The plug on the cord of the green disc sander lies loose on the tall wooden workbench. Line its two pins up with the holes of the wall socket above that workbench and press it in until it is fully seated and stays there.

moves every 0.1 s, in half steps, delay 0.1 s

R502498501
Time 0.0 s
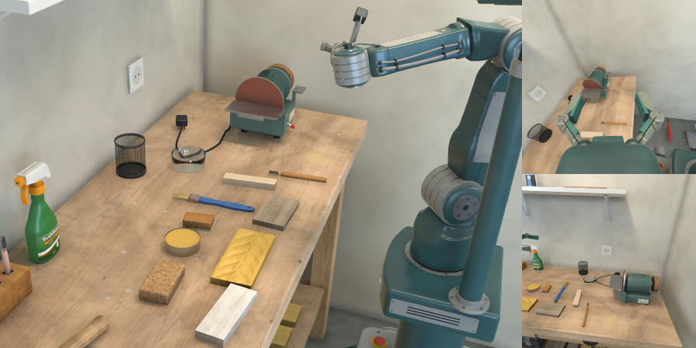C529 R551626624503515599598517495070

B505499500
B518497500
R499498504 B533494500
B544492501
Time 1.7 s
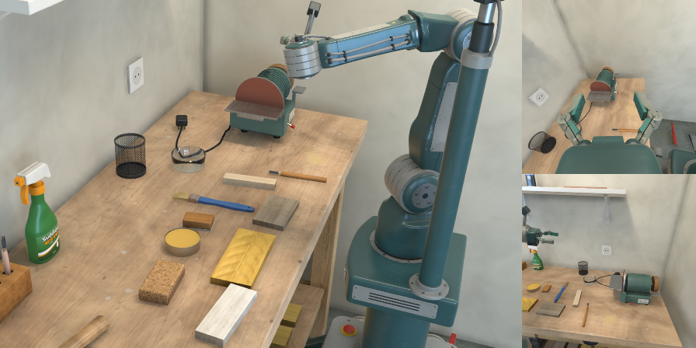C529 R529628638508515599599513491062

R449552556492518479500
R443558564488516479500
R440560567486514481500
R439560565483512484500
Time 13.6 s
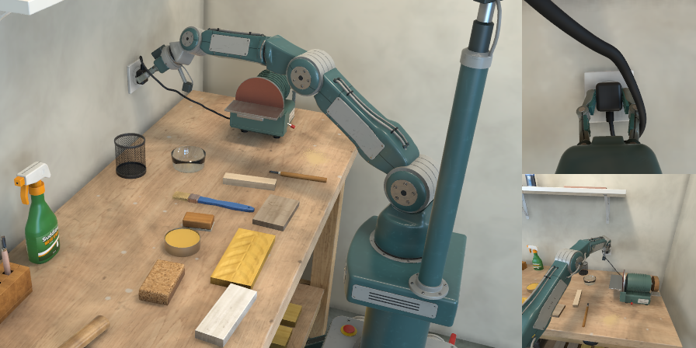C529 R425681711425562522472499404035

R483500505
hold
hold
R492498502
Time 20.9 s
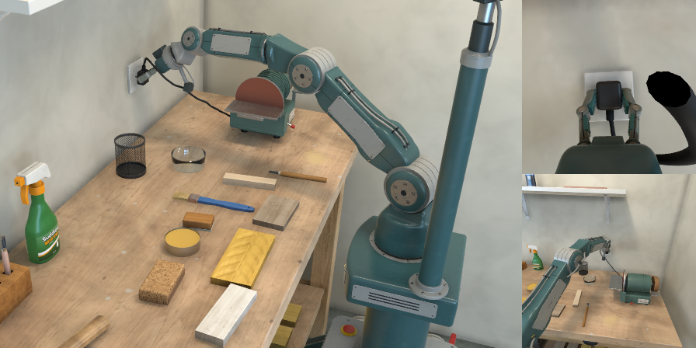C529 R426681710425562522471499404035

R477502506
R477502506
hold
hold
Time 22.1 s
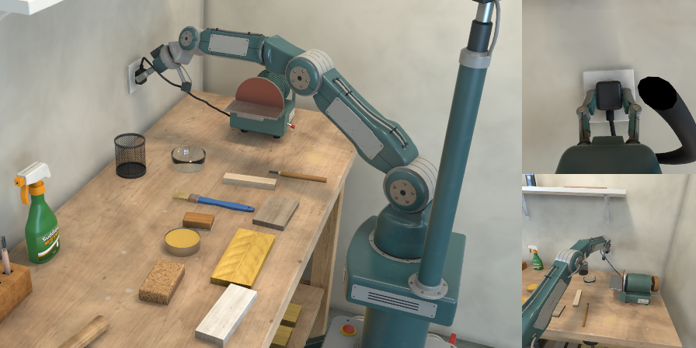C529 R424681711425562522471499404035

hold
hold
R504494499
R510494497
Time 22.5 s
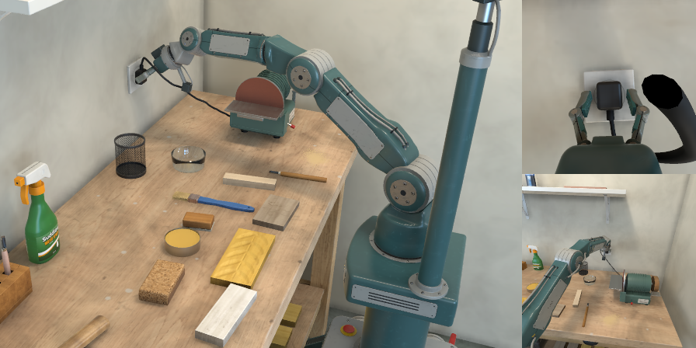C529 R425681711424561522471499404049

R515492496
R524488495
R530486502
R533486516
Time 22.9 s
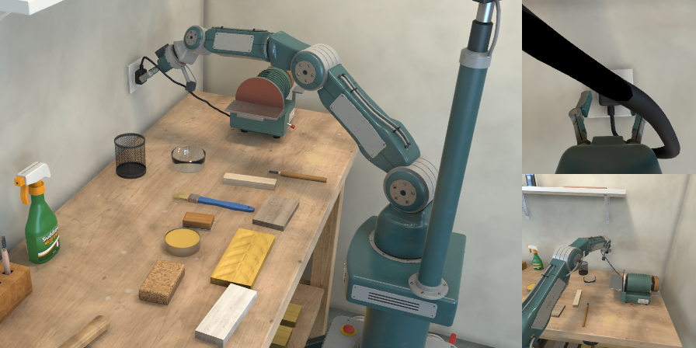C529 R428680710424561522471499404049

R533486528
R532486539
R531484545
R532484547
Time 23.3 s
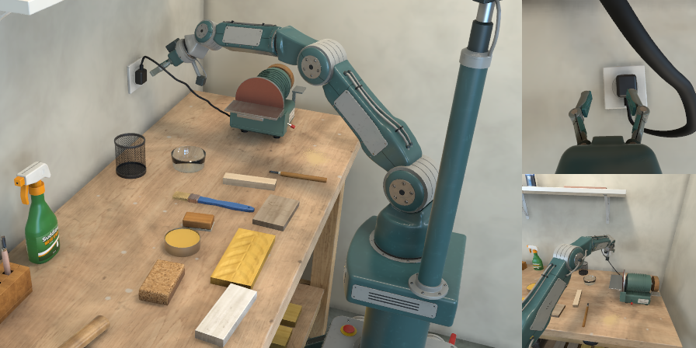C529 R435677717424561522471499404049

R534484547
R534484547
R530484541
R529482536
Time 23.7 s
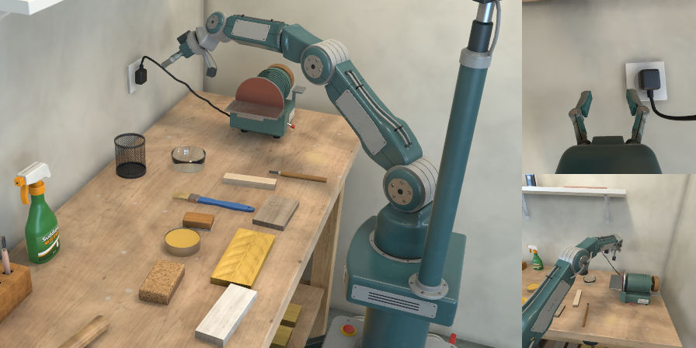C529 R442675727424561522471499404049

R527484528
R522488521
R518490514
R512492507
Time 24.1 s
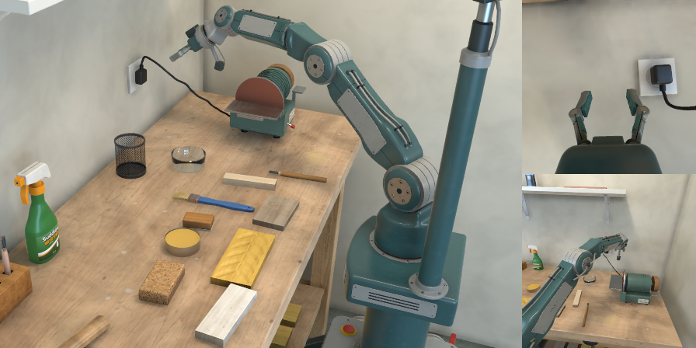C529 R446672733424561522471499404049

hold
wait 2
R502496499
hold
hold
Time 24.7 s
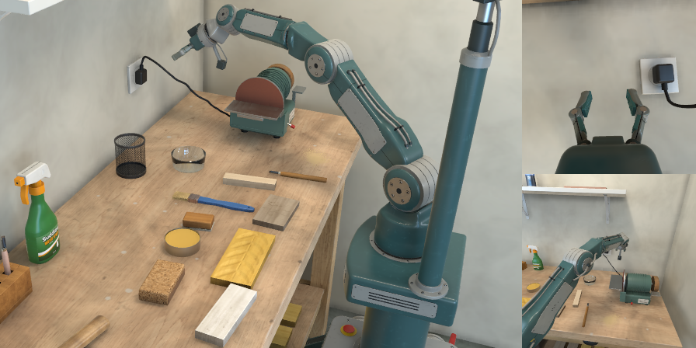C529 R447672734424561522471499404049

R501496498
hold
hold
hold
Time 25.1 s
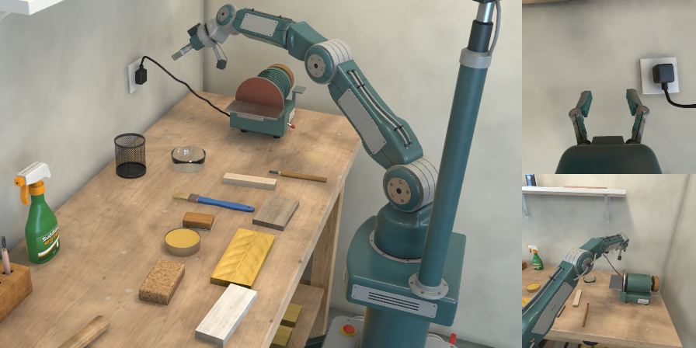C529 R447672734424561522471499404049

hold
hold
hold
hold
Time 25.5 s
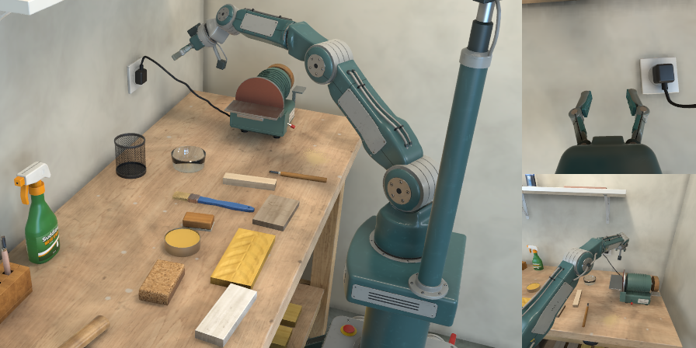C529 R447672734424561522471499404049

done
